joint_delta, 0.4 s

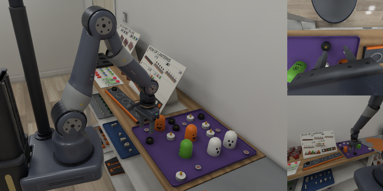R joints -12 27 112 1 41 -15, 390 70 62, 0 1 -100, -44 90 1, 54. Torso joints 518. Base. Camera 108 -792 738, 26 84 -48, 96 -28 2

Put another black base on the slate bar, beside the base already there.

R555517504491480453500 B500500500
